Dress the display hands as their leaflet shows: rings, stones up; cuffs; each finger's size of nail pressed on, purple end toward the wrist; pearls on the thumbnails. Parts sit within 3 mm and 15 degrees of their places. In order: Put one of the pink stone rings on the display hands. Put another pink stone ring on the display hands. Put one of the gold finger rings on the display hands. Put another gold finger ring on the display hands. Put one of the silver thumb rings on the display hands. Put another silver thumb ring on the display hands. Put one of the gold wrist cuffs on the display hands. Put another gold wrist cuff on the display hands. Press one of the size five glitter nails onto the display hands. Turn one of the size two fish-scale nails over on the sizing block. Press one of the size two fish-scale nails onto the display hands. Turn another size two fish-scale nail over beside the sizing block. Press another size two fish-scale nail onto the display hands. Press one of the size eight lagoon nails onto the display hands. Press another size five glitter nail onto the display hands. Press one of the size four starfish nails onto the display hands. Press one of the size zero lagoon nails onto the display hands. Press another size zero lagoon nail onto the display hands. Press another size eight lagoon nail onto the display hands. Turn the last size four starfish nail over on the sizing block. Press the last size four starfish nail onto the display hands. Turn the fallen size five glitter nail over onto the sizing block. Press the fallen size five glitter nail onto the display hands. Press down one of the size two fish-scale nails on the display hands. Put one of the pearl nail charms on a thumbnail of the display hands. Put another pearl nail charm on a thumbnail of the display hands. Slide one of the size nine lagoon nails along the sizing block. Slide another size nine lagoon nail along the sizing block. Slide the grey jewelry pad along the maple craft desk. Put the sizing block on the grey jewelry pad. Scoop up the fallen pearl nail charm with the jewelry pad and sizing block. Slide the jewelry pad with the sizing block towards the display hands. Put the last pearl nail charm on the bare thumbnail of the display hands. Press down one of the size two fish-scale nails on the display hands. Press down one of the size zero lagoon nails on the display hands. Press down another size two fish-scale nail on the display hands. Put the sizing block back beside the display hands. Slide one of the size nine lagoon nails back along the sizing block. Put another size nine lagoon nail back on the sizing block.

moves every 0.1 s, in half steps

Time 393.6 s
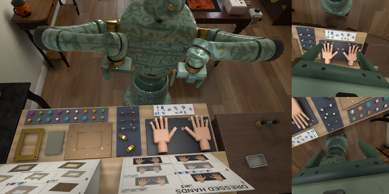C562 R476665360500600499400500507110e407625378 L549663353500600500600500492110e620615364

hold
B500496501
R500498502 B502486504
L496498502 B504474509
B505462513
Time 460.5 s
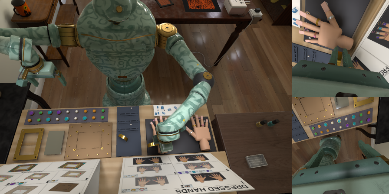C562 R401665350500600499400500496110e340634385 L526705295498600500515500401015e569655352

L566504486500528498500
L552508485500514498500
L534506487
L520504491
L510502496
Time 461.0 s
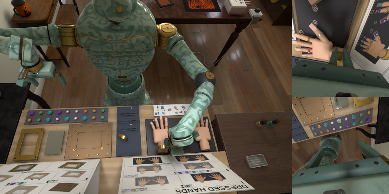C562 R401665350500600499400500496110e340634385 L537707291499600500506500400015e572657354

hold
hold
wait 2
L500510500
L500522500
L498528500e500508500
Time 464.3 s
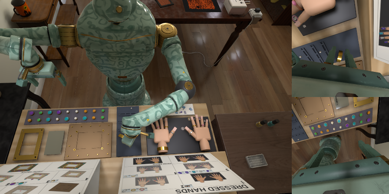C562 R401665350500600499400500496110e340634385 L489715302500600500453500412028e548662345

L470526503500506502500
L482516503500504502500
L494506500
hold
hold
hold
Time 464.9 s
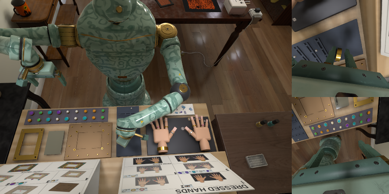C562 R401665350500600499400500496110e340634385 L484719303499600500450500413028e544665344

hold
L500506500
L500514502
L500520502498498500500
L502522500
L502520500500498500500
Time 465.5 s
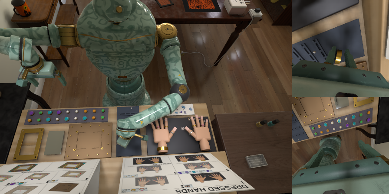C562 R401665350500600499400500496110e340634385 L485723303499600500451499413028e544668345

L500516500
L500508502
hold
hold
L500498500500500500494
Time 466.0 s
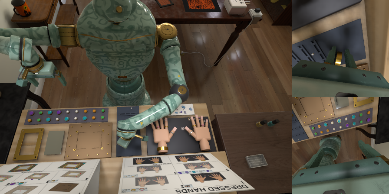C562 R401665350500600499400500496110e340634385 L485725303499600500452499412028e544669345

hold
L500498502500500500494
L500498502500500500494
L500500500500500500494
L500500500500500500494
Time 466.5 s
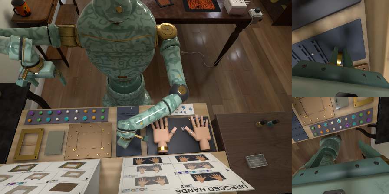C562 R401665350500600499400500496110e340634385 L485725303499600500452500412015e544669345

hold
L500500502500498500494
hold
hold
L500488500
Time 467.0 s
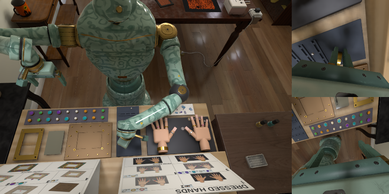C562 R401665350500600499400500496110e340634385 L485725303499600500453500412015e544669345

L500474500
L504458502
L512448502500496500500
L534438497500486500500
L560436494500478500500
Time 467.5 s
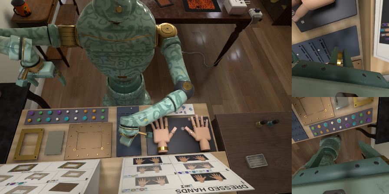C562 R400665350500600499400500496110e340634385 L490712302499600499459499409015e548662345

L580446496500478500500
L592462495502478500500
L602478495502480500500
L604492495500484500500
L604498495500488500500
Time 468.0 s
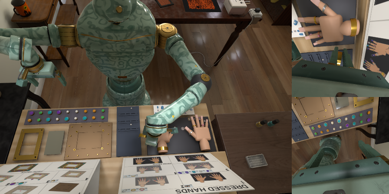C562 R401665350500600499400500496110e340634385 L516705301498600499475499403015e566656351

L604500495502488498500
L604500495500486498500
L604500495500486500500
L606500495500488500500
L606500495500488498500
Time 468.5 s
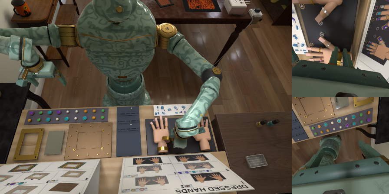C562 R401665350500600499400500496110e340634385 L545705299499600499487499401015e581657361

L604498497500486498500
L604498497500486500500
L604498495500488500500
L602498495500488498500
L598500495500488498500
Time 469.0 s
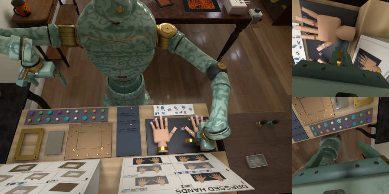C562 R401665350500600499400500496110e340634385 L573705297499600500500500400015e588657368

L596500493498488500500
L580504490498492500500
L560508486500494498500
L538506485
L522504489
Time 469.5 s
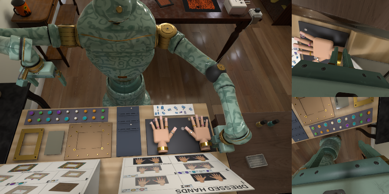C562 R401665350500600499400500496110e340634385 L591707294499600500506500400015e588658367

hold
L500498498
hold
hold
hold
L500506500
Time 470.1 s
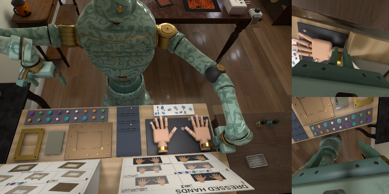C562 R401665350500600499400500496110e340634385 L591707294499600499505499400015e587658366

L500514500
L500522500
L500526500
L500522500
L500516502
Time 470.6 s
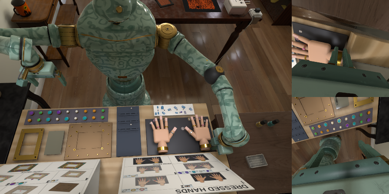C562 R401665350500600499400500496110e340634385 L591713293499600499506499400015e586661366

L500512502
L500510500
hold
L500500502498500500510
L500498502498500500507
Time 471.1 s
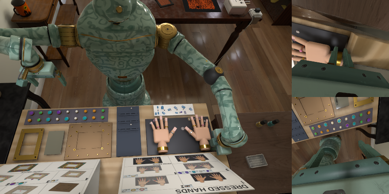C562 R401665350500600499400500496110e340634385 L591715293499600499505499400025e587662366

hold
hold
hold
hold
L500486502
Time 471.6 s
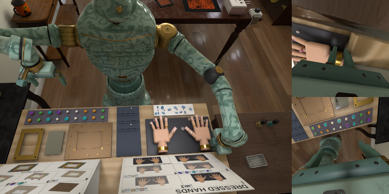C562 R401665350500600499400500496110e340634385 L591715293499600499505499400022e587662366

L500470502
L498454504
L490450514500500500493
L473470543e535484537
L458494571e552490563
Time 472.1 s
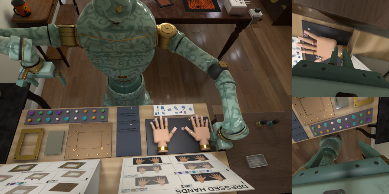C562 R401665350500600499400500496110e340634385 L587706299500600498505498400015e591658371

L447506590
L443510594502498502500
L443512594
L443512594
L443512594502498502500
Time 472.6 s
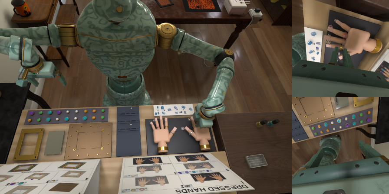C562 R401665350500600499400500496110e340634385 L572708324500600498506498400015e602657389

L443512594
L445516590
L448522583504498502500
L464538559
L481550533
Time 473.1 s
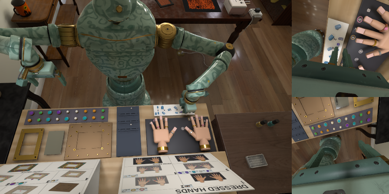C562 R401665350500600499400500496110e340634385 L560716344500600499508499400015e606658400

L490542514
L496526506
L498512504
hold
hold
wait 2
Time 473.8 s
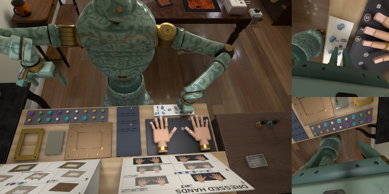C562 R401665350500600499400500496110e340634385 L559721345499600500508500400015e606659400

L500506500
L500514500
L498518500
L498518500
L500516500
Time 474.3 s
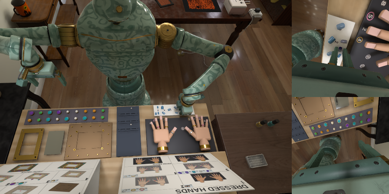C562 R401665350500600499400500496110e340634385 L559725345499600500508500400015e606661400

L500510502
L500504502
hold
hold
L500500500500500500494
hold
